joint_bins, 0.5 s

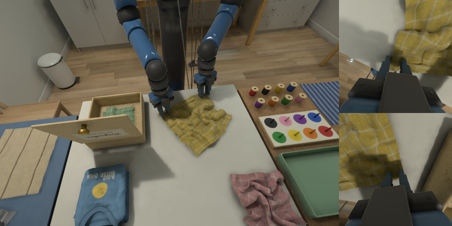R joints -17 -8 92 1 -77 -5, 393 -117 19, 13 5 -99, 37 -93 0, 22. L joints -34 -17 100 -7 -79 57, 308 93 19, 12 5 -99, 37 -93 0, 31. Torso joints 789. Base. Camera 824 -124 609, -58 4 -81, 12 99 -4

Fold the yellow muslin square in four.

113 127 154 126 97 91 59 164 128 154 137 102 32 62 128 128 128 128
